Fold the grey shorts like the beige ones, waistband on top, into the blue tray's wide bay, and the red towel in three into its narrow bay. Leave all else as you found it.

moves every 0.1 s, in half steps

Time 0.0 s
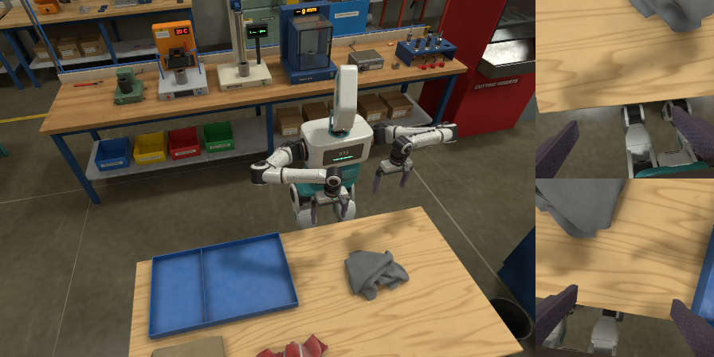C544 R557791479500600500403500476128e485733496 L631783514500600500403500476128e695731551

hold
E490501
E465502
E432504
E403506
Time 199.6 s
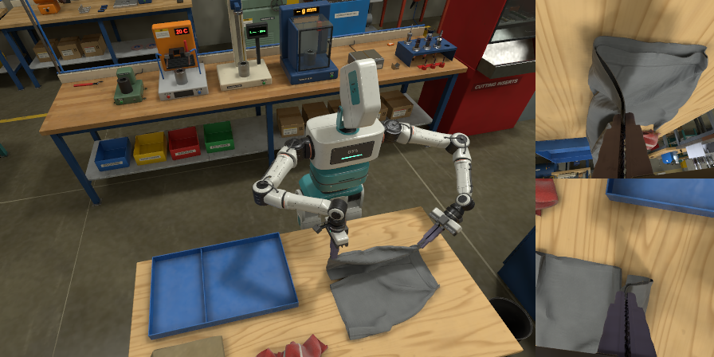C544 R558797433503599488476513596003e488737472 L658815455432562459552500414004e715750553

R508524461488500497500 L507516471515482508500e493506478
R508524461486500497500 L506516475513484505500
R510526461484500496500 L507516473511484505500
R509528463484500496500 L506516475511484505500
R509528463486500497500 L508516477511486507500
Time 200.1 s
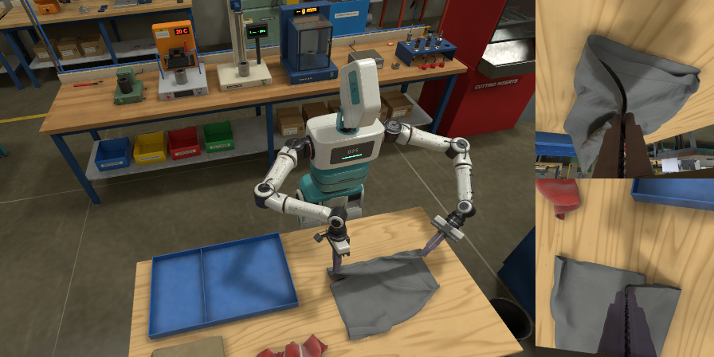C544 R560804422506597476477525594003e489741472 L660820448435563457564514424003e713752547

R507528463486500497500 L507514479511486507500
R507530465486500497500 L505516479511484505500
R509530465484500496500 L505516479511484505500
R509532465484500496500 L505514479511484507500
R507532463486500497500e507512498 L505516479511484507500
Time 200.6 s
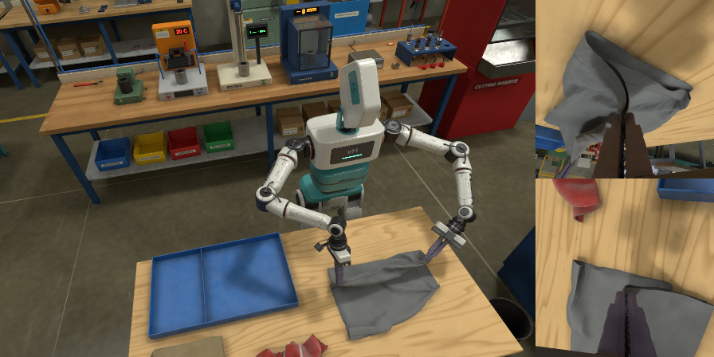C544 R562812412509593463478538590003e490746471 L661824442437563454573526436003e711754542

R507532463486500497500 L505516479511486505500
R507528463484500496500 L506514477511486505500
R507530465484500496500 L508514477511484507500
R509532465486500497500 L506514477511484507500
R508534467486500497500 L506516477513484507500e488516481
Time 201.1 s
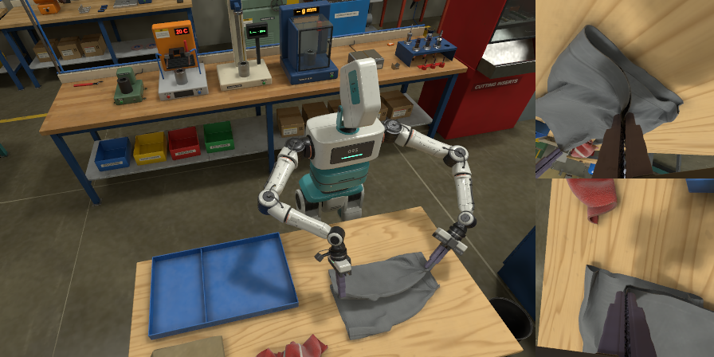C544 R565821402511587452479549585003e492750471 L663828436440565453579536450003e708755536

R506534467486500497500 L506516477512482509500
R506536467486500497500 L508518477512482509500
R507534465486500497500 L506516475510484509500
R507534465486500497500 L506516475510484509500
R507530463486500497500 L506514475513482507500
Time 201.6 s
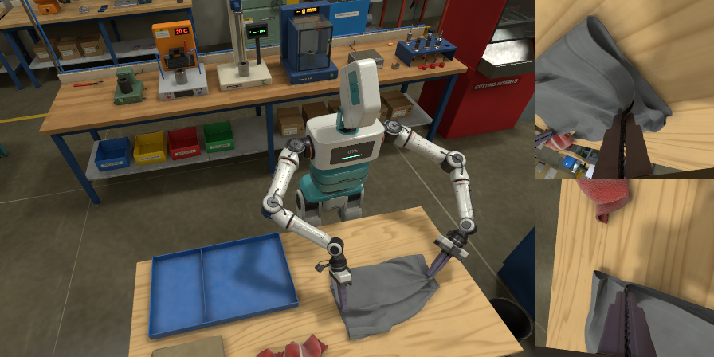C544 R566831393514580442481559578003e496757471 L664833429442565451581548468003e704759531

R509524463486500497500 L506512475513482507500
R509522463486500497500 L507510473510484509500
R510516461488500497500 L507510473509486506500
R510514459490500498500 L507508473509486506500
R511510455490500498500 L507506473509488506500
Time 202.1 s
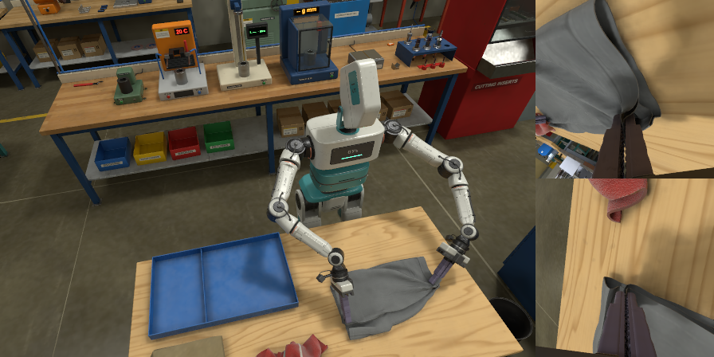C544 R569836382516573434482568571003e502763470 L666836422444566449581557485003e699761525

R510510453490500498500 L509508471507488504500
R510506453492500498500 L508506469507488504500
R511504455492500498500 L507506473507488504500
R507502473 L504502483505492503500
R502500490
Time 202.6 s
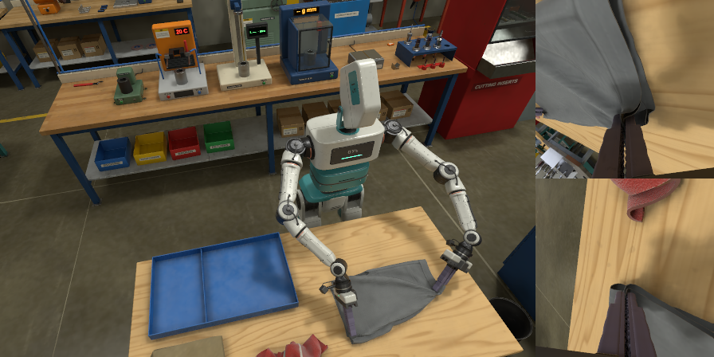C544 R572838371517569429483573567003e510766469 L668837415446567449579561496003e692763518

hold
hold
hold
R498500500
hold
R498500500
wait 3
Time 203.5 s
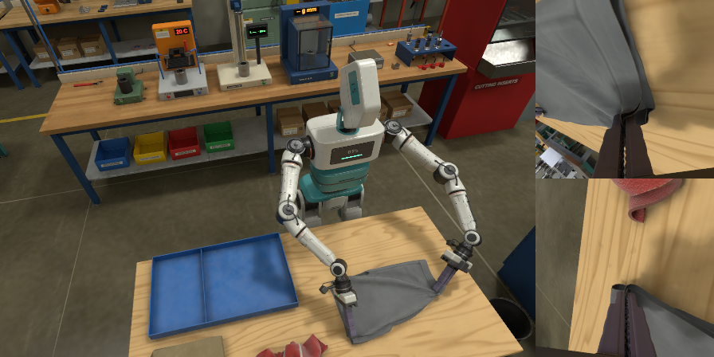C544 R572838371517569429483573567003e510766469 L668837415446567449579561497003e692763518

R499500498500500500510 L500500498500500500503
R499498498500500500508 L500500498500500500505
R500498498 L500498498
R502498499498500500503 L500498498500500500508
R502496499 L500498498
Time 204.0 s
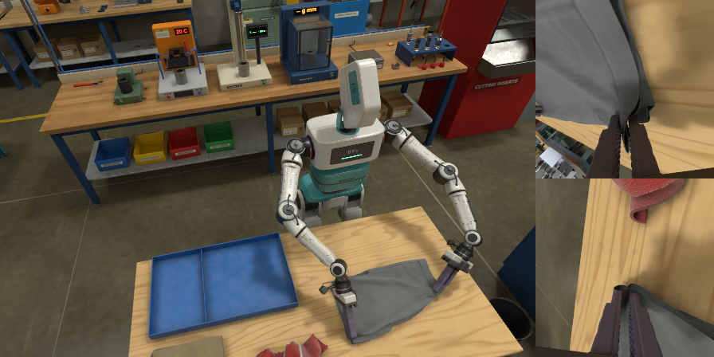C544 R572837370517568429483573566011e510766469 L668837414446567449579561496011e692763517

R500498498500500500510 L499498498500500500504
R500498498
R502498499 L500498500
hold
R500498500
hold
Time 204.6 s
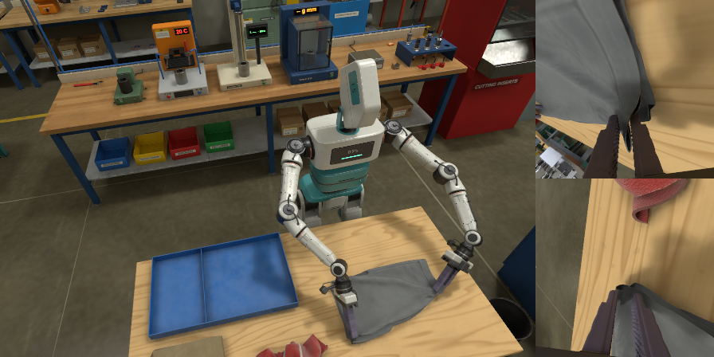C544 R572837370517568429483573566021e511765469 L668836414447567449579561497015e692763517

hold
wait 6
R503500486498500500500 L505494503
R509500473496500499500 L511486507500500500503
R511500472494500499500 L514482510
R506500475494500499500 L514482512
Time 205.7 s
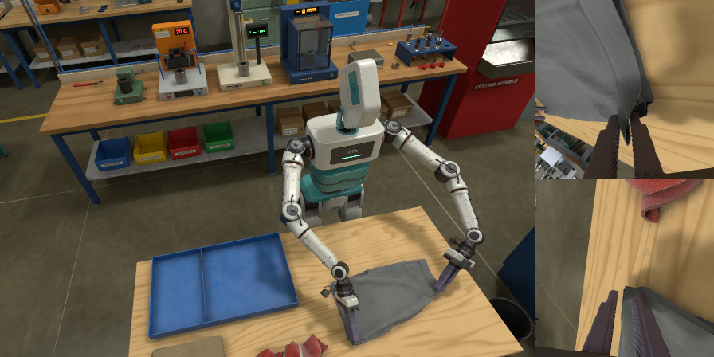C544 R573837366518566427484575564021e515766468 L670834415447567449579561497016e694761519

R505500479 L514480512
R504498483496500499503 L517478514500500500506
R503492486494500499500 L517476516
R503484488496500499504 L518472519500500500503
R502476490496500499500 L517470523
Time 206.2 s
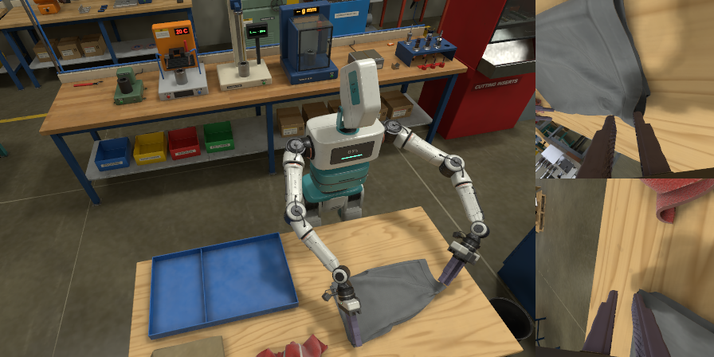C544 R574835361518563425485577562025e519767468 L674827420447567448580560497025e700757524

R501470494 L519472525500502500500
R500468500 L518470527498508493500
R499464506504500501503e481470495 L515468532495514486503
R493460521506500501500e467464494 L511466538495518480500
R490454533508500502500 L512466544493520478500
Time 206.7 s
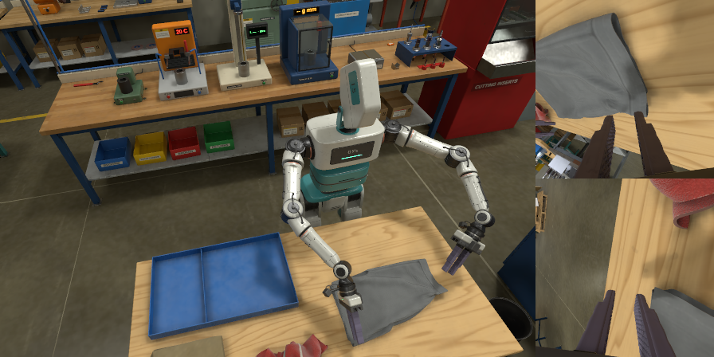C544 R574826363518564425484577562028e514760467 L679819428449571451584552488028e707750533

R485448546510500502500 L510466550494522476500
R484442558510500502500 L509466554494522476500
R481436567508500502500 L508462558494522476500
R479438569508500502503 L506464559493520478503
R487460546 L503478538497514487500
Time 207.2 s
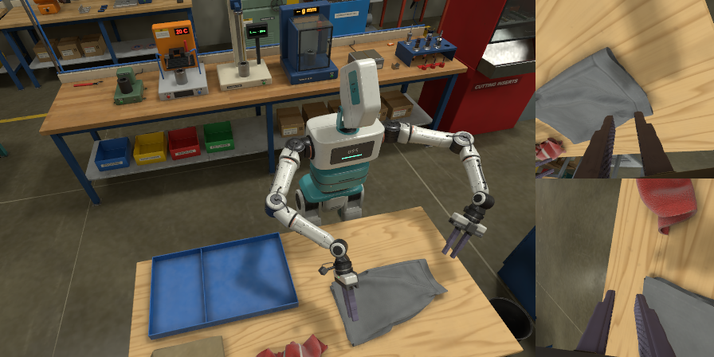C544 R569810378517570430483572568028e497750469 L681809443457578455590530467028e713741547

L501494513
hold
R500502498502500500500
hold
hold
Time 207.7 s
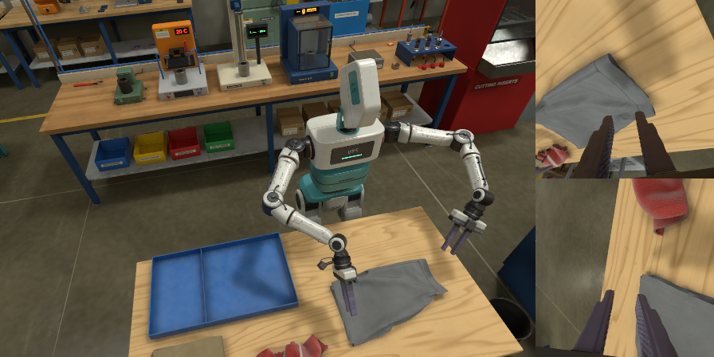C544 R568808381517571431483571569031e496749469 L681808444457579456589529465031e714740548

hold
B500500501
B500500510
B500500527
R504500501 L503500503 B500500545
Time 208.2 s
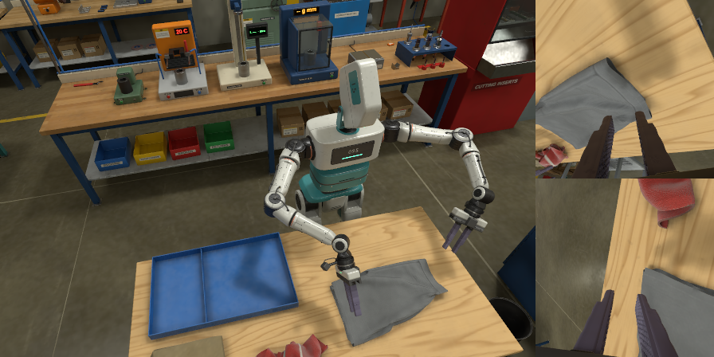C544 R575808380519571432480571568031e500749466 L685808448459579455590529469031e714740552

B500500556
R504500501500500500500 B500500559
L500500500 B500500554
B500500542
R496500498 B500500525
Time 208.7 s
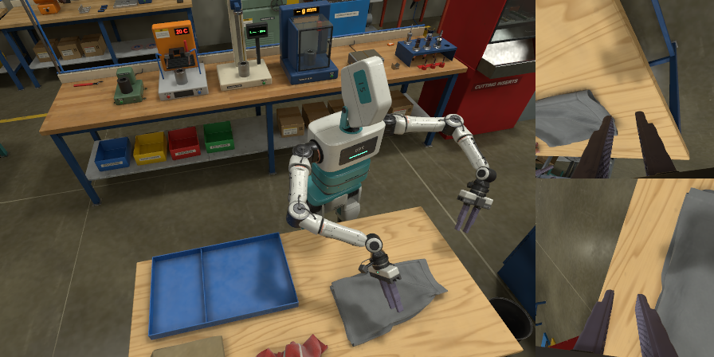C544 R613808384532571437467571563031e522749453 L708808472468579447595529487031e715741580

L497500496
R495500497
hold
L500500500
hold
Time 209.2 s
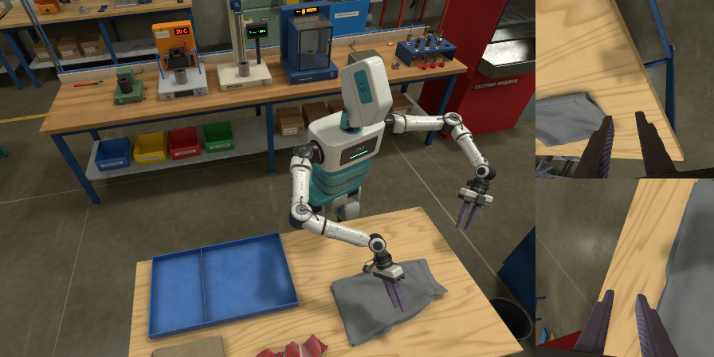C544 R615808384533571438466571562031e523749452 L709808474469579447595529488031e715741582

hold
hold
R510496512497496505500 L496496486498512492500
R519494524494490511500 L490494472496524482500
R522494530494488511500 L488494467495528479500
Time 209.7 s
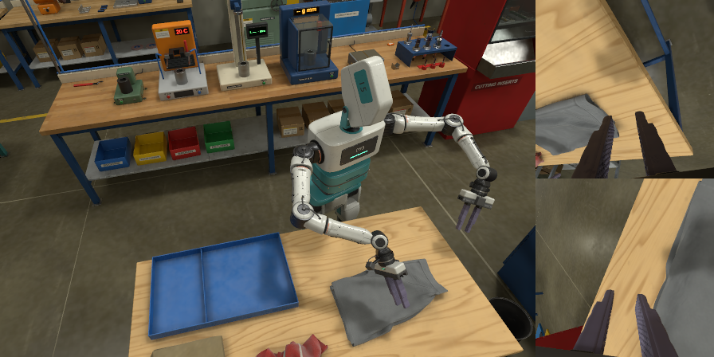C544 R618807387533571437460570559031e525749452 L707807470470580449595521477031e714740578

R521494529494490511503 L488492467495530479503
R522492527493490512500 L489492469497530480500
R523494528493488512500 L489494469495528479500
R521494529494488511500 L487494468495528479500
R521494529494488511500 L487494468495528479500
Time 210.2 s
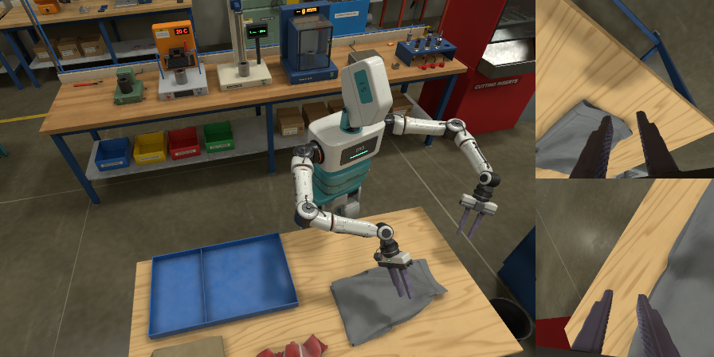C544 R624806395532570437447569549034e529747451 L704805461472584454587502451034e712739567

R522494527494490511500 L487494470494528481500
R521496529495490513500 L488496471495528479500
R522496530493488512500 L488496471495528479500
R520496527494488511503 L487496473495528479503e487488468
R520496527494490511500 L487496473497528480500
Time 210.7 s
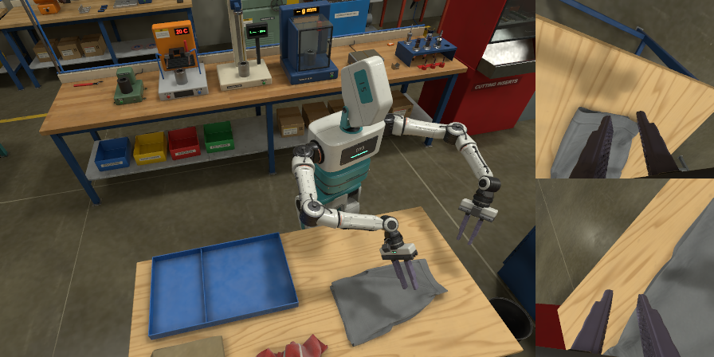C544 R629804403531570436435565539034e534745451 L701804453477587457569484430034e709738558

R521496529493490512504 L487496473497528480500
R522498530493488512500 L487496473494528481500
R521498529496488512500 L486496475494528481500
R521498529496490512500 L485498476495530479500
R520498527494490511500 L485498476495528479500
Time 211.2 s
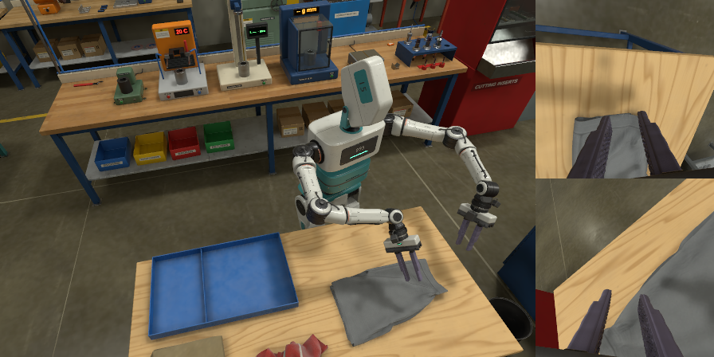C544 R635804411530570435424559529038e541743452 L697803446482589459543470415037e705737549

R522498527494488511500 L487498477495528479500
R519498528493488512503 L485498476495528479503
R521500529493490512500 L485500476495528479500
R522500527494490511500 L486500479495528479504
R522500527494488511500 L485500481497530480500
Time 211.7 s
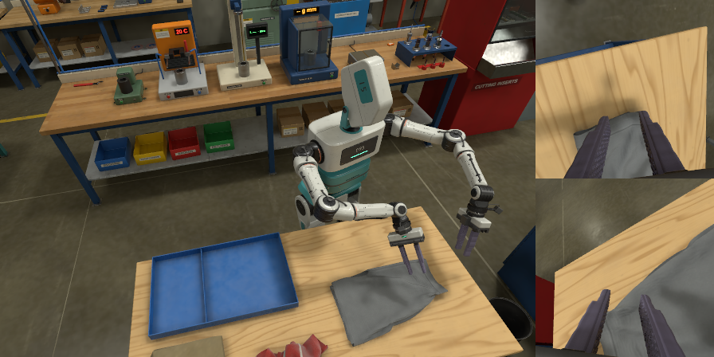C544 R641803418529569434416551517041e548741453 L693803440488591460511461409041e701736543

R521500529493488512500 L484500480498530483500e482494474
R519500528495488513500 L484500480498530483500e481490476
R520500527495488513500 L485500481499530481500
R520500527493488512500 L484500483501530482500
R521502529493488512503 L484500480501528482503
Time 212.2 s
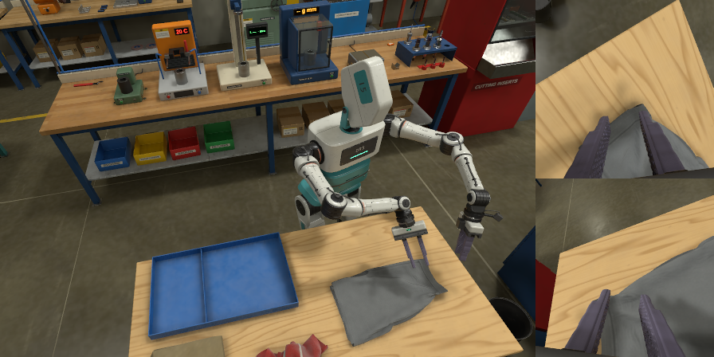C544 R646803426529569433409541504041e555740455 L689803435492592462478461410041e696735536

R521502529496488512500 L483502482499530481500
R520502527495488513500 L484504483499530481500
R520502527493488512500 L484504483499530481500
R521502529493488512500 L483502482501530482500
R519502528495488513500 L484502483501530482500
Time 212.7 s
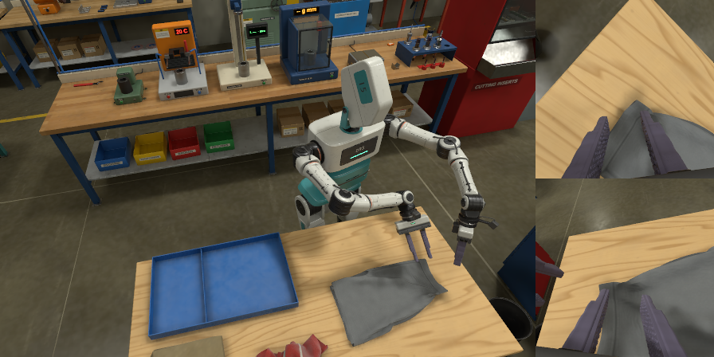C544 R652804434528569433405530491044e563738458 L684804430498593463447468422044e690735530

R520502527496488512500 L483502484499530481500
R522504527494486511500 L482504483499530481500
R519504528493486512503 L483504484499530481503
R519504528495488513500 L482504483499530481500
R519504528495488513500 L483504484499528481500e483496486
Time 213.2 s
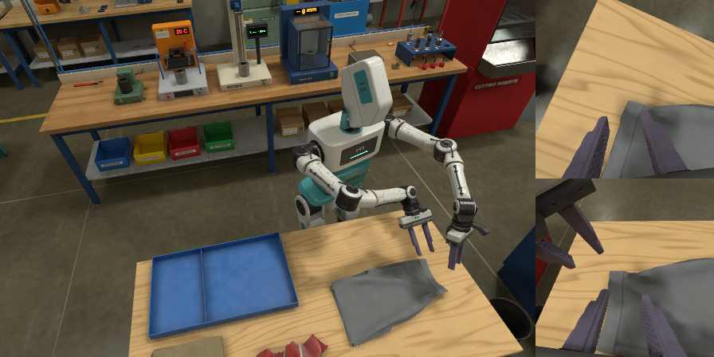C544 R657805442528569433404518478044e570737462 L679805425504592462422479441045e685736526

R519504528493488512500 L483504486501528482500e482496488
R520504527493488512504 L483504486501530482500e482494491
R520506527495488513500 L482506488499530481500e486498488
R519506528495488513500 L483504486499530481500
R519506528494488511500 L480506487501530482500
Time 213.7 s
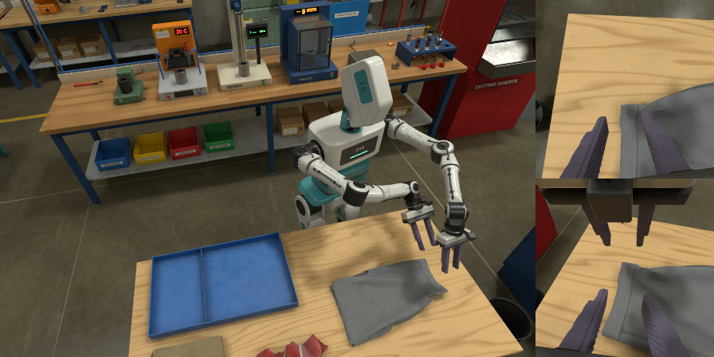C544 R663807449527568432406504467048e578737467 L674806422509591460406494466047e681735522

R518504526494488511500 L482506491500528484500
R512502516 L488504493498518490500
R504502505499498502500
R500502500 L500500500
hold
L502502501
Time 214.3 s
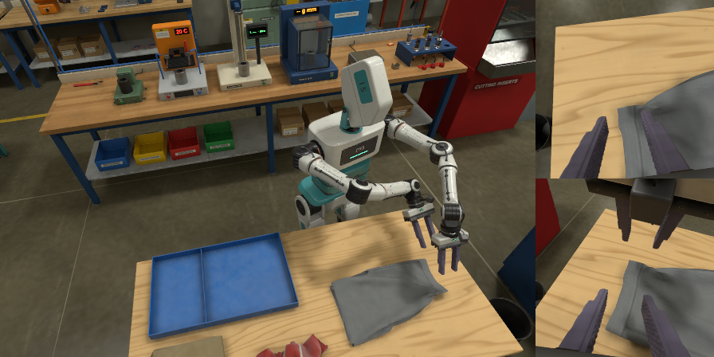C544 R665807452527568432407500463048e581737470 L672807421510591459403500476047e680735522

R500508500e500504500 L500510500e496506498
R500524500e500520500 L500524500e498522499
R500540500e500538500 L500538500e498538499
R500550500e500546500 L502550501e498548499
R500558500e502552501 L500556500e498552499
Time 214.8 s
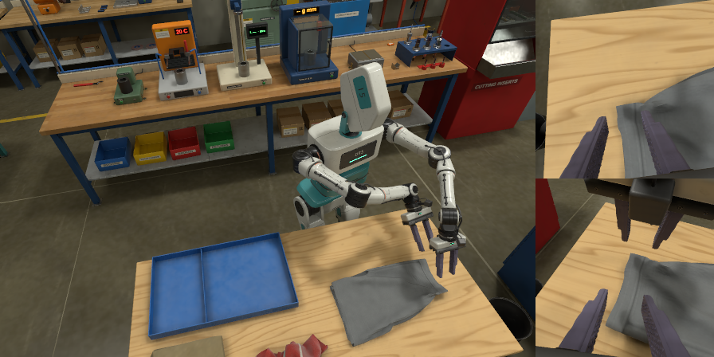C544 R665815452527568432407500463048e581744470 L673815421510591459403500476047e679743521

R500552500e500548500 L500550500e498548499
R500546500e500546500 L500546500e498546499
R500538500e498542499 L500538500e498542499
R500526500e498532499 L500526500e500534500
Re498514499 L500510500
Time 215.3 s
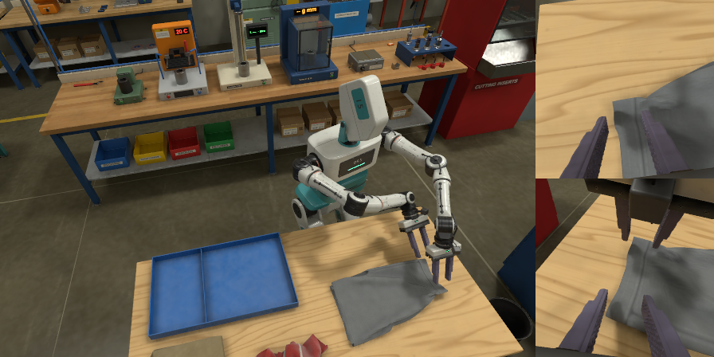C544 R665827452528568432407500463048e581756470 L672827421510591459403500476047e679755521

hold
hold
hold
hold
R497506510 L497514510
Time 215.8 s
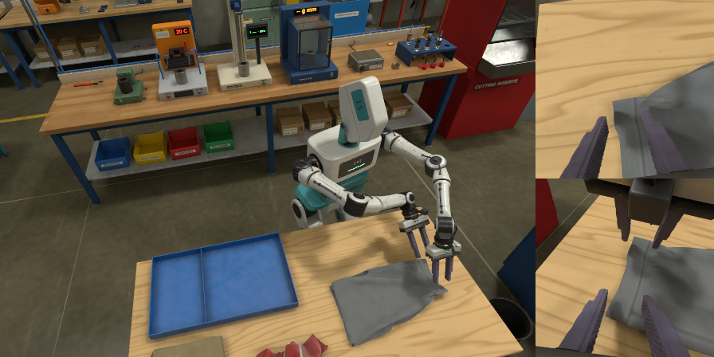C544 R665827452528568432407500463048e581756470 L673827421510591459403500476047e680755522

R497510519 L495528518
R497514519 L498532517
R498512512 L500530513
R498512508 L500526509
R499512506 L499522506
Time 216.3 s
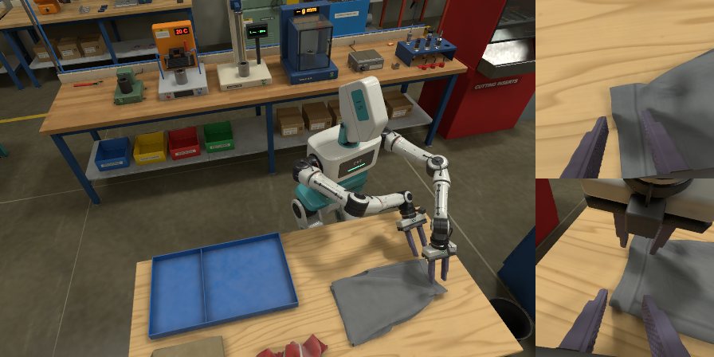C544 R664830456527568432407500463048e582758471 L672834424510591459403500476047e683757524

R501512503 L499516502
R500512500 L500512500
R501512494 L501510494
R504512488 L502508488
R506512480 L503506481
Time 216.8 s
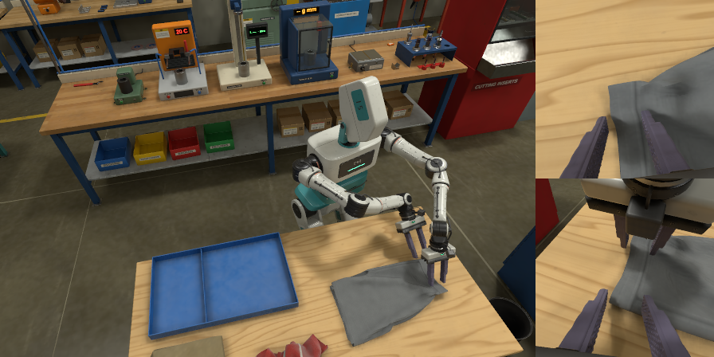C544 R664833455527568432407500463048e583759471 L672838423510591459403500476047e682760523

R506510476 L506504476
R507510470 L507504470
R508510468 L508504468
R506506480 L504502480
R501502494
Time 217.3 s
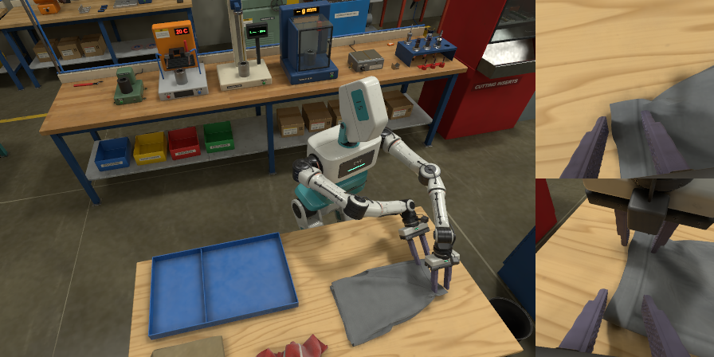C544 R666836448527568432407500463048e582761470 L674839417510591459403500476047e674764518

hold
hold
R500502500
R500504500 L501502498
R502508501 L501506498
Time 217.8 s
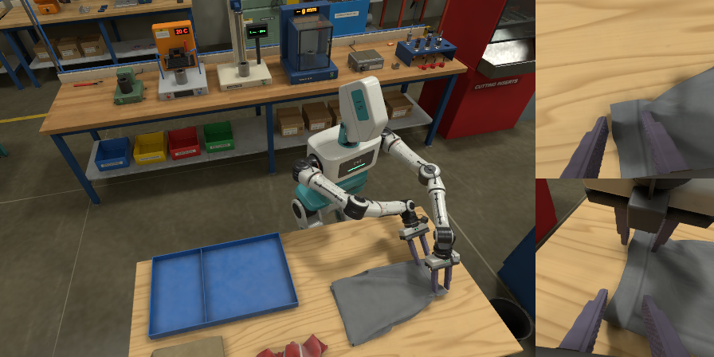C544 R666836448528568432407500463048e582762470 L674839416510591459403500476047e674764518

R502510501 L500508500
R500512500 L500508500
R500510500 L500508500
R501510498 L500508500
R501510498 L502508501
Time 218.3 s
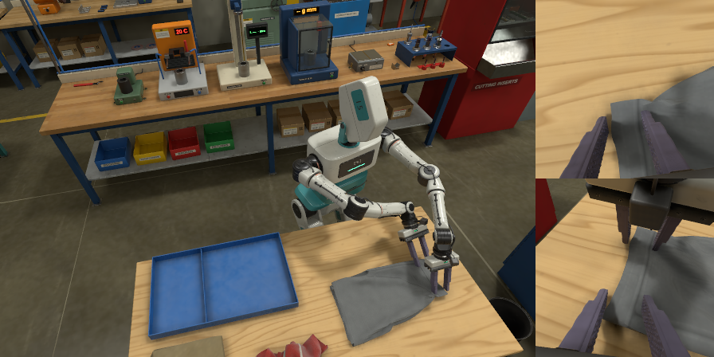C544 R666839448528568432407500463048e583763471 L674841416510590459403500476046e674765518

R500512500 L502510501
R500512500 L500512500
R500514500 L502514501
R500502500 L500502500
hold
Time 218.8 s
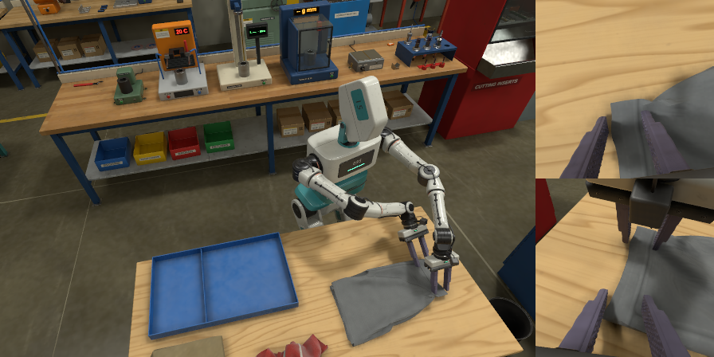C544 R666840448527568432407500463048e583764471 L674841416510590458403499476047e674766518

hold
R500502500
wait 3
R498504499 L499506502
hold
L502506501
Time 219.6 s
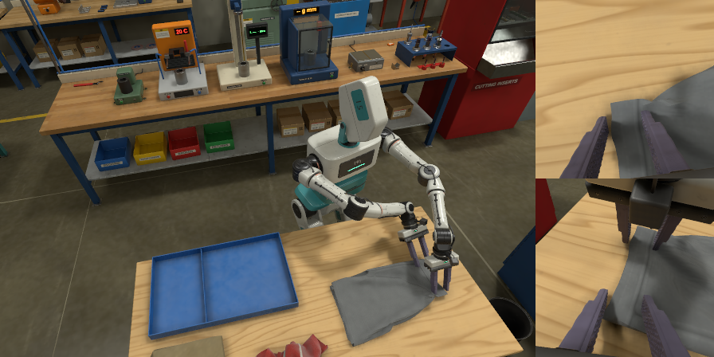C544 R666840448528568432407500462048e583764471 L674841416510590458403499476046e674765518

R501506498502500501495 L502508501503500499497
L499508502
hold
L501510503
R500506500
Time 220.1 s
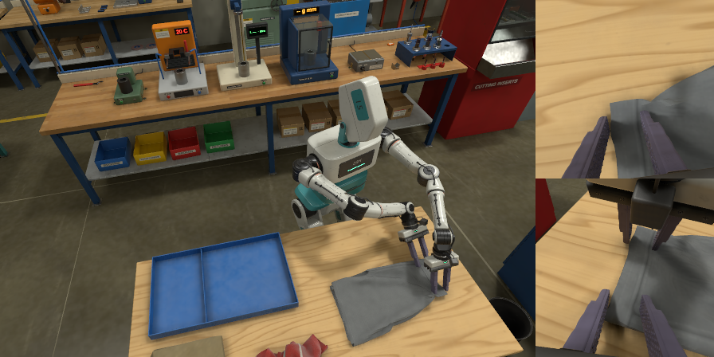C544 R666840448527568432407500463043e583764471 L674841416510590459403500476044e673766518

R500508500
R500508500500500500496 L502510501501500498495
hold
hold
L504510502
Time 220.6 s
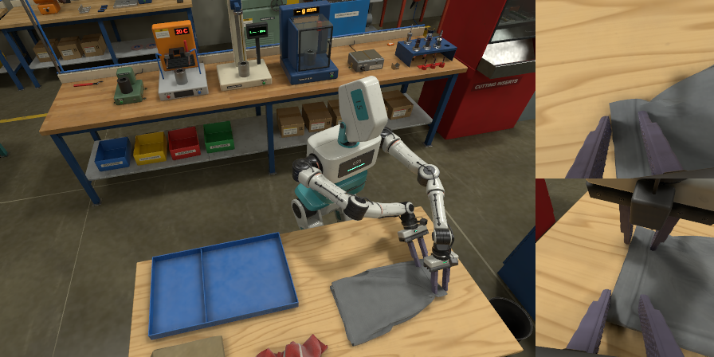C544 R666840448527567431407499463039e583764471 L673841416510590458403500476039e674766518

R502508501503498499496 L504510502503500499496
hold
hold
hold
R502506501503500499496 L505508503503500499495
hold
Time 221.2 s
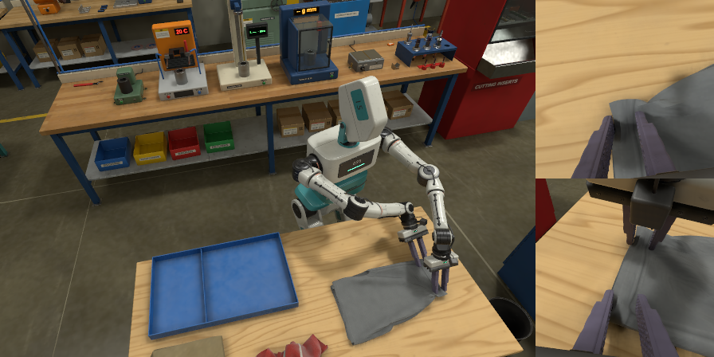C544 R666840448527567431407499462032e583764471 L673841416510591459403499476030e673766518

R504508502 L505510503
hold
R502508501502500501495 L504510502501500498496
hold
hold
hold
